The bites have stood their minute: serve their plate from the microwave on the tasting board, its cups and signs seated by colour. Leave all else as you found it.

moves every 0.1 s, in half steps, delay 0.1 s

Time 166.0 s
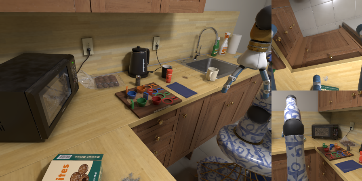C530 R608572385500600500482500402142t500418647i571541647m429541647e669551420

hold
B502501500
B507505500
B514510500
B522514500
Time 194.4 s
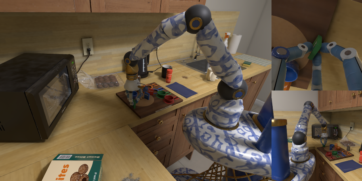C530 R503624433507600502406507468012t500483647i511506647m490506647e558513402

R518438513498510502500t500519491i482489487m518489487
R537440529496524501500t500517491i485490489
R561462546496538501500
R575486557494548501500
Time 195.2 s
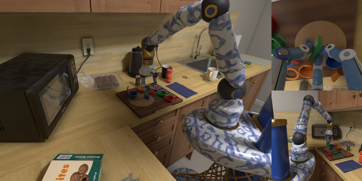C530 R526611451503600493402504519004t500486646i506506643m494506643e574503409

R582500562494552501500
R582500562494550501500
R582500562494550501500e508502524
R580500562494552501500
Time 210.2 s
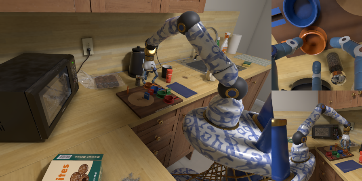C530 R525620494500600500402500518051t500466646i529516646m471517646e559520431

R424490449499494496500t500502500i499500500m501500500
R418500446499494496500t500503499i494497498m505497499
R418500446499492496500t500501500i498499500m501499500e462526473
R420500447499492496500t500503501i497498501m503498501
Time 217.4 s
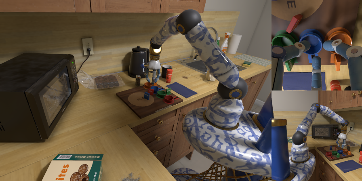C530 R532617480499600494511506599028t500478647i519511646m481511647e555517415

R471500415498566500500
R471500417498564500500e499490429
R475500426498556500500
R480500443500542500500
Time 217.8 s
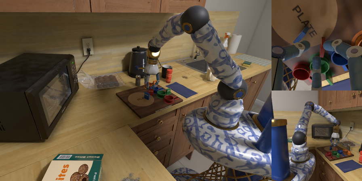C530 R526617462496600494555507583028t500478647i519511646m481511647e556514400

R488500465500528500500
R495500485
hold
hold
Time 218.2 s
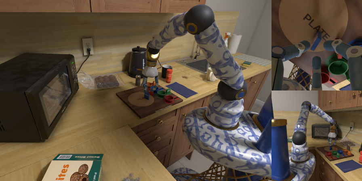C530 R524617457495600495565507575028t500478647i519511646m481511647e556514396

hold
R500516500500498500500
R500532500500496500500t500503500i498499500m502499500
R500536500500496500500t500509500i493496500m507496500
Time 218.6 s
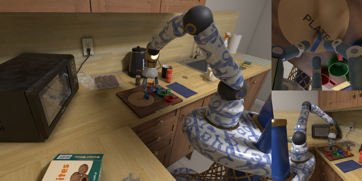C530 R524621457496600495564507576028t500478647i519511646m481511647e555515397

R500532498t500507500i494497500m506497500
R500520500t500505498i493496497m507496497
Rt500501500i498499500m502499500
Ri497498500m499500500
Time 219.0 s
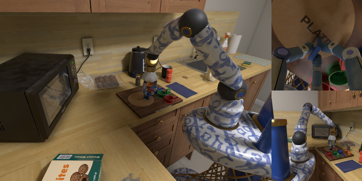C530 R524625457496600495564507577014t500485646i513508646m487508646e553517398

Rt500499500i498498501
R500496500i497497500
R500474500t500508496i493496496m508495496
R504450503500498500500t500515493i486492490m516490491
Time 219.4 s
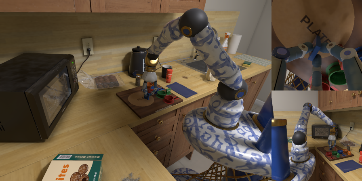C530 R524623457496600495563507577012t500484646i510506646m487508646e554516398

R512440512500488502500t500518491i482489486m520488487
R522442526500474502500i486489489
R531462540499458504500m513490490e525482529
R541484552501444506500e518488546
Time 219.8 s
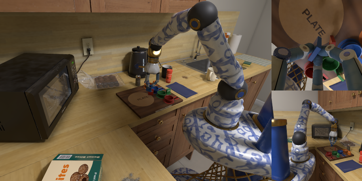C530 R528611462494600494547508588004t500487646i505506643m494506643e561510401

R546498557501438508500e518492554
R546500557501438508500
R544498557501438508500
R546498557501438506500
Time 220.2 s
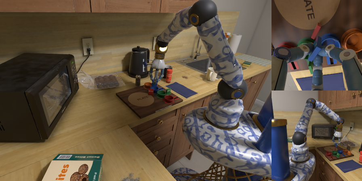C530 R538611475491599490501510600004t500487646i505506643m494506643e565509413

R546500559501438506500
R544502557501438508500
R541506552501442508500
R533512543501448506500
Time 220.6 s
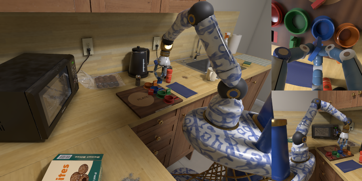C530 R547612488491599486456509589004t500487646i505506643m494506643e567511426

R523528529501466504500
R513544517502488502500
R505548507
R500542500e481518513
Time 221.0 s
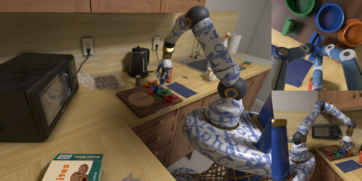C530 R551620492491598485443507582004t500487646i505506643m494506643e566515433

R500526500
hold
hold
hold
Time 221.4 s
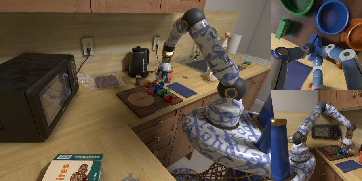C530 R551623492491599485443507582004t500487646i505506643m494506643e564517434

hold
hold
R500504500500496500500
R498508500500494500500
R498510500
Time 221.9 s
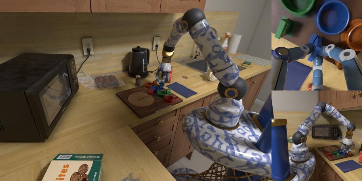C530 R551624492491599485441507581004t500487646i505506643m494506643e564517434

R500508500
R506506503
R509504506500500498500
R502504502505500493500
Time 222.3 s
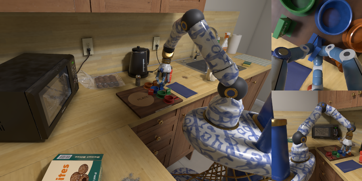C530 R551626493492599485441507580004t500487646i505506643m494506643e564518435

R494508497511500486500
R493508495512500482500
R491508494509500483500t500512494i490492493m510492493
R494506497506500491500t500504498i497497498m503497498
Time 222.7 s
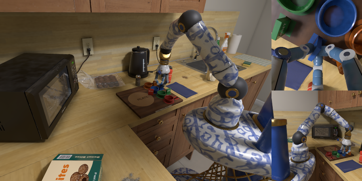C530 R550628492503600493442508581004t500487646i505506643m494506643e559519430

Rt500499500i501500500m499500500
Rt500499500i501501500m499501500
R500502500t500499500i501501500m498501500
Rt500498500i502501500m498501500
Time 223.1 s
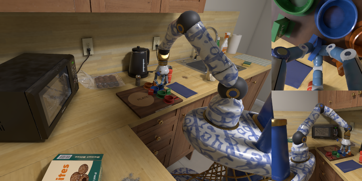C530 R550628492504600494442508581009t500484646i507508644m492508643e558520429

Rt500497500i503501500m497501500
hold
R500496500t500498500i505502501m496501501
R500474500i506501502m495501502
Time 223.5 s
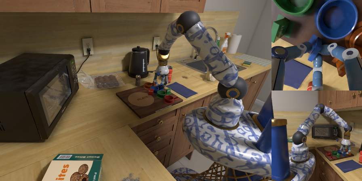C530 R550628492504600494442508581014t500482646i510509644m490509643e558520429

R498454498500502500500t500497500i507502502m493502502
R485450481500516500500t500497500i506502502m494502502
R468456466500534500500i505502501m495502501
R455476449500550500500i503501501m497501501
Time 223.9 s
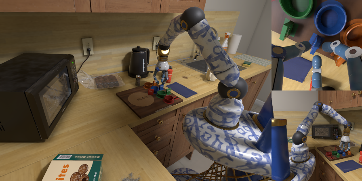C530 R547618488503600494453507588026t500478646i518511646m482511646e560515423

R446492441500558500500
R444500439500560500500e479502447
R446500441500558500500e479504449
R458500452498546500500e487504461
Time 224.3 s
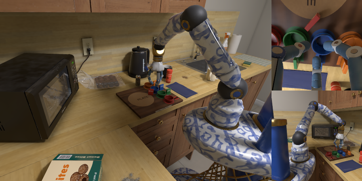C530 R535617475501600494495506600028t500478646i519511647m481511646e557514411

R470500466498534502500e493502472
R485500483500518502500
hold
hold
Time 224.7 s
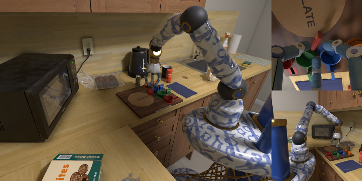C530 R531617470499600493512507599028t500478646i519511647m481511646e556515407

hold
hold
Re517488515
Re533478529
Re539478532
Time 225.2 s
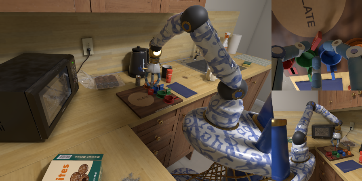C530 R531617470499600493511507599028t500478646i519511647m481511646e560512410

Re539480532
Re537484531
Re533486531
hold
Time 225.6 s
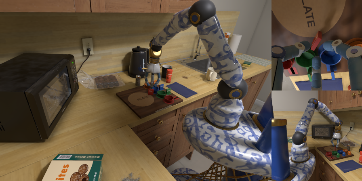C530 R531617470499600493511507599028t500478646i519511647m481511646e566509416

Re509498508
hold
hold
hold
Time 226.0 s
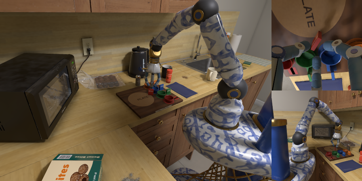C530 R531617470499600493511507599028t500478646i519511647m481511646e569508418

R500516500500496500500
R500532498500494500500t500502500i498498500m502499500
R500536498t500507500i493495500m507496500
R500532500t500509500i492495500m508495500
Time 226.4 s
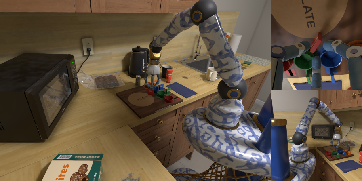C530 R531621470499600493509507599026t500479646i518511647m482511646e566510420

R500520500t500504498i494496497m506497497
Rt500499500i498499500m501499500
Rt500499500m502499500
Rt500508498i493496497m507495498
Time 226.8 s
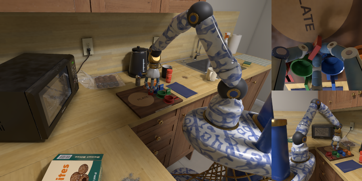C530 R531625470499600493508507599014t500483646i512507646m488508646e565511420

R500496500t500514494i484490490m515491491
R500474500t500517491i480488486m519489487
R508452499500496500500m515489488
R540452493499480504500i485489489
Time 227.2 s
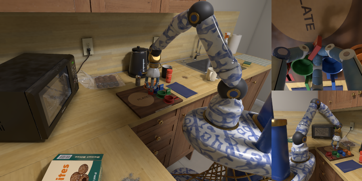C530 R531621470499600493508507599004t500486646i506506644m494506644e568509419

R574466487497464508500t500516492
R594482485496454509500
R603494482496448509500
R607500481498448510500
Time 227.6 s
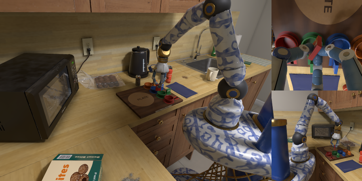C530 R548615467495599491479508597004t500486646i505506644m494506644e584501417

R601502480496450509500
R584512485497458508500
R563524489497468506500
R534536494498482502500
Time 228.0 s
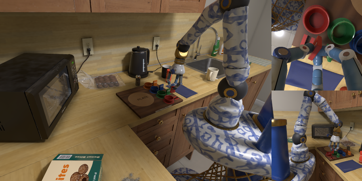C530 R566616464491599487449507586004t500486646i505506644m494506644e593499416

R513540498
R502526500
R500508500
R500500500
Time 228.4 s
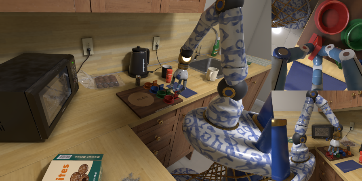C530 R571623463491599485443507582004t500486646i505506644m494506644e590500420

hold
hold
hold
R500504502500498500500
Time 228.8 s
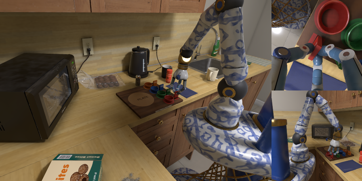C530 R571623463492599485443507582004t500486646i505506644m494506644e590500420

R497508504
R498508502
R502508500
R508506503
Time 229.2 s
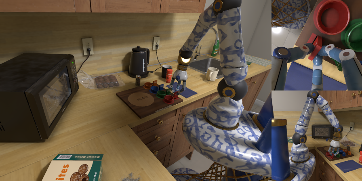C530 R570625463492599485442507581004t500486646i505506644m494506644e589501422

R507504505
R502504502505500493500
R494506497511498486500
R491508494512500482500
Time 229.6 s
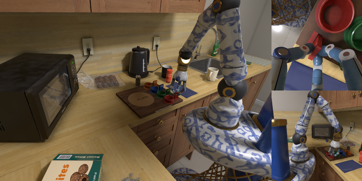C530 R571626464497599489442507581004t500486646i505506644m494506643e588501421

R491508494511500484500t500512494i489491492m511492492
R494506497t500504498i496497498m504497498
Rt500499500i501500500m499500500
R500502500t500499500i501501500m499501500
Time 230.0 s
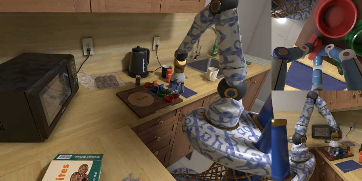C530 R570627463504600494442507581006t500485646i506506644m493506644e585501419

R500502500t500499500i502501500m498501500
Rt500498500i502501500
Rt500496500i503502500m497501500
hold
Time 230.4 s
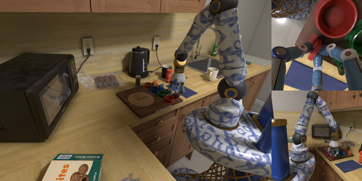C530 R570628463504600494442507581011t500482646i508508644m491507644e585501419

Rt500499500i505502501m495502501
R500498500t500499500i506501502m494502502
R500478500i506501502m494502502
R498454500t500501501i503499502m498500502
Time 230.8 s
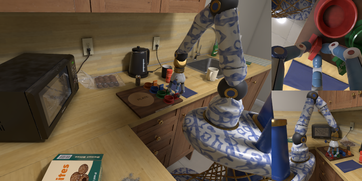C530 R570627463504600494442507581019t500480646i513509645m486509645e585501419

R472446499507506505500t500504500i498498501m502498501
R436450502516514511500t500505500
R410464504519520516500t500505500i496497500m504497500
R398478503521522518500t500505500i496497500m504497500
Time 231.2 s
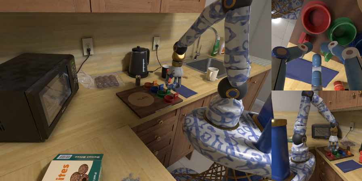C530 R558615464496600504450495587014t500485647i513507647m487508647e593498411

R394486503517522519500t500505500i496497500m504497500
R394488503512522523500t500505500i495497500m505497500
R393490505510522524500t500505500i495497500m505497500
R393492505506522523500t500505500i495497500m505497500
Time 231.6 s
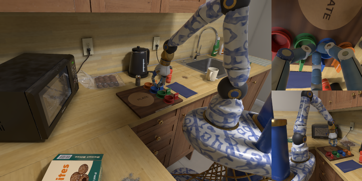C530 R537613465485598515466481592003t500490647i508504647m491505647e589498409

R393492507503522525500t500505500i496498500m504498500
R391494506503520527500t500505498i494497497m506497497
R393496505501518529500t500506497i492496496m507496496
R393498505497520530500m507496496
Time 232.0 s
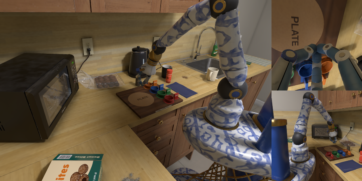C530 R509611465468592521487474596000t500493647i506504648m494504648e577502410

R393502507494518531500m507496496
R391504508492518531500
R393506509488516530500
R393508507486516532500
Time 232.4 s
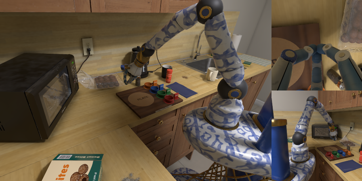C530 R485612466452586520506480598000t500493647i506504648m494504648e567508415

R395510507484514532500
R395512507482512531500
R393514509478512531500i493496496
R392514511474512530500
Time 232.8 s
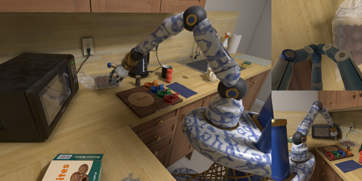C530 R461614467437576514519497598000t500493647i506504648m494504648e559518427

R393516509472510529500
R392518511470510529500t500504497
R394520511469508527500m506496496
R396520511467506526500i493497496
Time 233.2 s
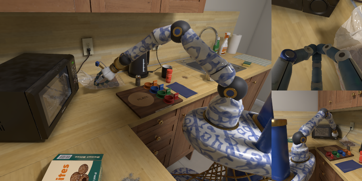C530 R438617468424565503525523594000t500492647i506503648m494503647e550535439

R415516511472504521500t500505498
R439512509481504517500
R464508506488502512500i494497497
hold
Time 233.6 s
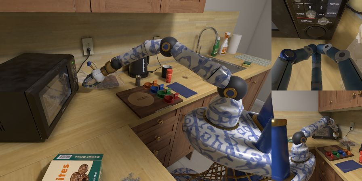C530 R423620468418557495523541588000t500493647i506504648m493503647e543550442

hold
hold
R482512499t500504498
R466522498500502500500
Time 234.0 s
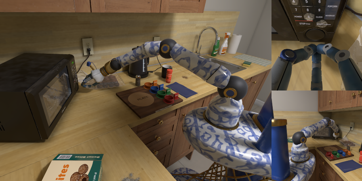C530 R422621469417556495523542588000t500493647i506504648m493504647e542553442

R462518495
R468510496
R476504500
R480502498m506496497
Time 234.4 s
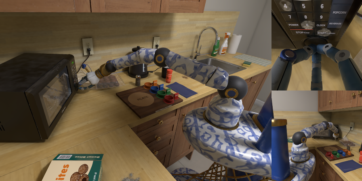C530 R415624468417556495524542588000t500493647i506504648m493504647e537563438

R486500497t500507496i491495494m509494494
R494500499t500513493i483490488m517490488
R502500500t500518489i477486482m524486482
R510500502t500517490
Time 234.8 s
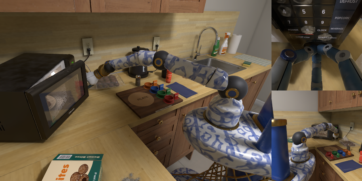C530 R414624467417556496524542588000t500494646i505504647m494504647e536564438

R518500503t500510494i485490489m516491489
R520498502t500497498i500499496m501499496
R514498501t500488500i510505499m491505499
Rt500488501i511506500m490506500
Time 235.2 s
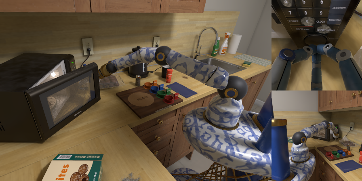C530 R417624468417556496524542588000t500492645i506504646m493503646e538559440

hold
hold
R517482497511486494500
R532466494523472488500
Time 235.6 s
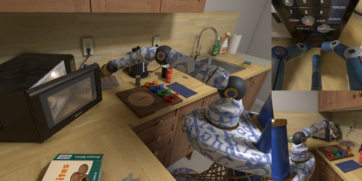C530 R419622467418557494520538590021t500481647i516509646m484509646e539556440

R542456492529464485500
R552456485530462483500
R569470470517476485500
R584488453506492489500e546402480
